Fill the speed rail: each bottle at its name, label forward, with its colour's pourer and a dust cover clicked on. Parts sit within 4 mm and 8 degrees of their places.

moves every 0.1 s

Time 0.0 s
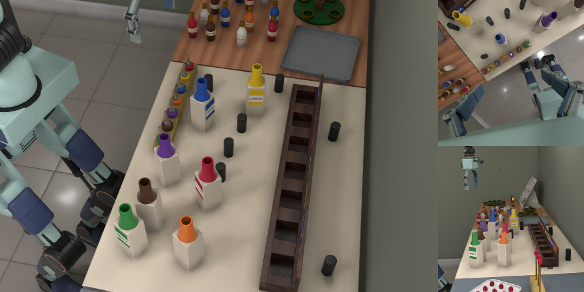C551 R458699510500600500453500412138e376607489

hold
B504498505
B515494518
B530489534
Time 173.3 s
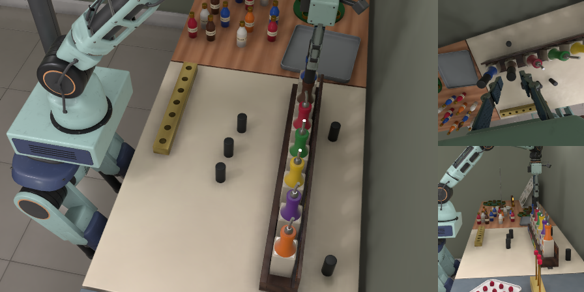C551 R557709494500600500479500402047e475630463

R513493495500504500500
R519511493500507500500
R523524492500509500500
R525535491500510500500
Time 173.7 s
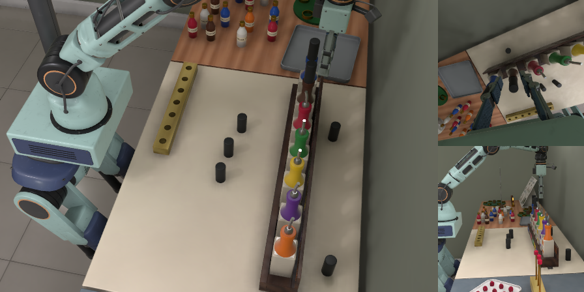C551 R565714491500600500468500405047e481636464

R527542491500510500500e525531499
R525546491500511500500
R520547492500511500500
R515548494500510499500
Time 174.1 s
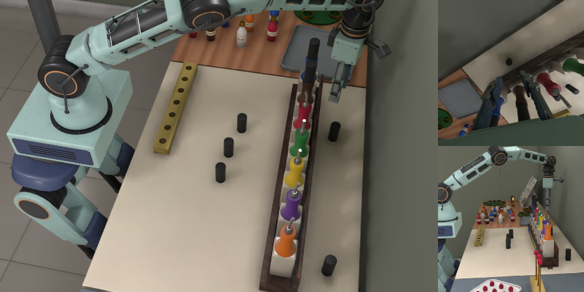C551 R575735488499600500453500412047e491650465

R513549496500509499500
R509545497500507499500
R505539498500506499500
R502527499
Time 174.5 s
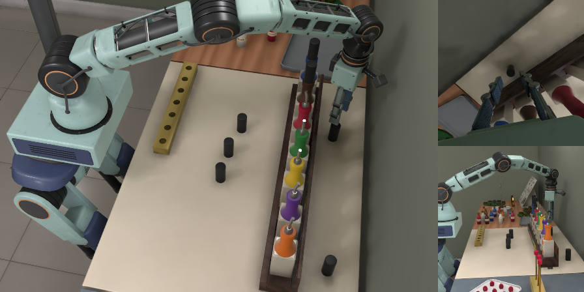C551 R578753487499600500444500417047e496659465

R501517500
R500507500
hold
R500500500
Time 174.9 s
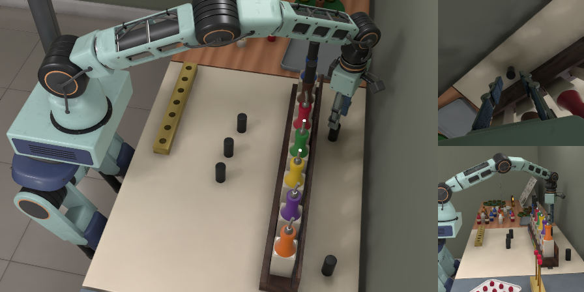C551 R578756487500600500444500417047e497661465

hold
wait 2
R500504500
R500510500
R500518501
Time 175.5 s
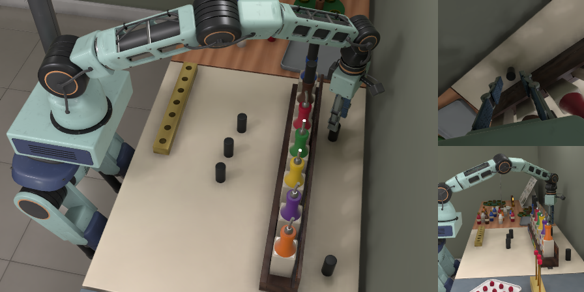C551 R578759487500600500444500417047e497662465

R500523501
R500520500
R500514500499501500460
R500507500499501500460
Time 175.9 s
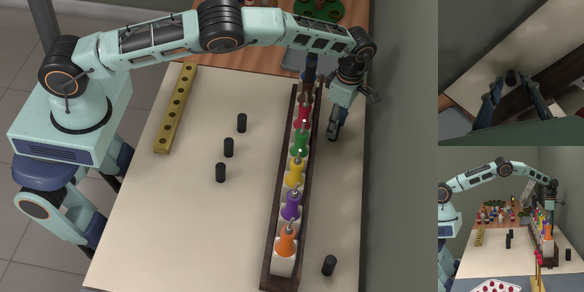C551 R578767487500600500444500417041e499666466

R500503500500500500460
R500501499500500500464
R500501500500500500500
hold
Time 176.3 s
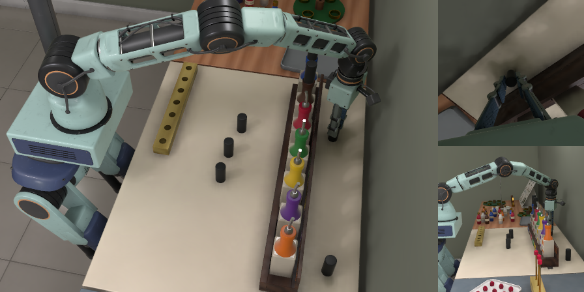C551 R578767487500600500444500417025e499666466

hold
hold
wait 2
R500495500
R500486500e497494495
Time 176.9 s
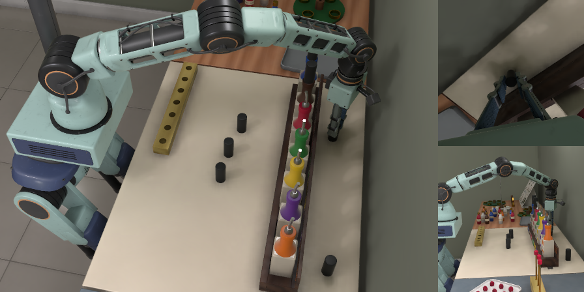C551 R578766487500600500444500417025e499666466

R500472500
R500460499
R498451498
R495447498
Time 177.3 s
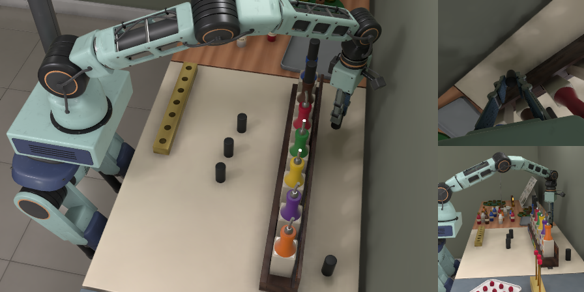C551 R578751486500600500444500417025e496658465

R492445496
R490446495
R486448493
R482450490
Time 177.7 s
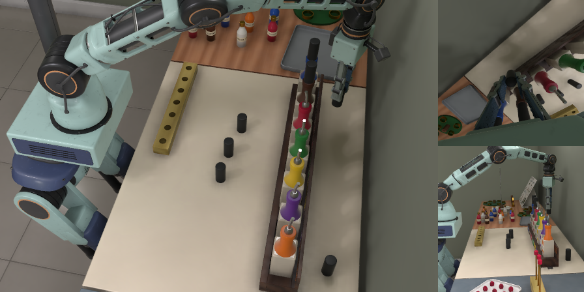C551 R573727484500600500444500417025e489646464

R477452487
R474455486e473471488
R472458484
R470463484
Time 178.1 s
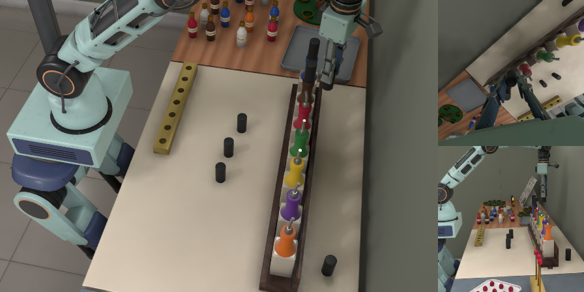C551 R563707478500600500444500417025e477633459

R472476486
R477490487
R485502491
R492508495
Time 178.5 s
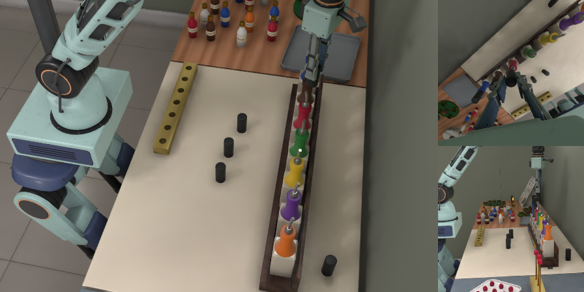C551 R552701473500600500444500417025e467625457

R497507499
hold
hold
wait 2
R499503499
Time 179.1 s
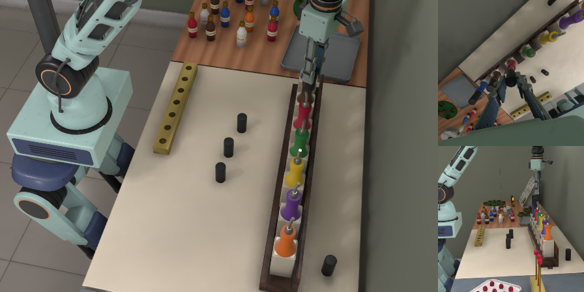C551 R552703472500600500444500417025e466624456

R499506499
R499512500
R500516500
R500519500
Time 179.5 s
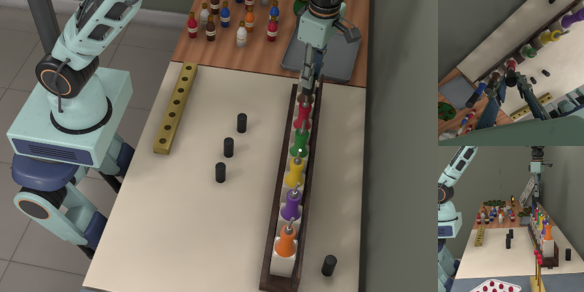C551 R551708472499600500444500417025e466625456

R500519500
R500518500
R500518500
R500518500
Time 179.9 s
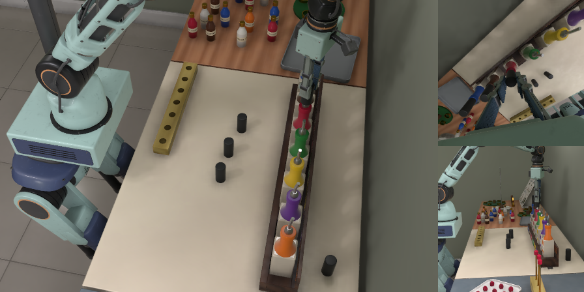C551 R551716472499600500444500417025e468626455

R500517500
R500513500
R500514500
hold
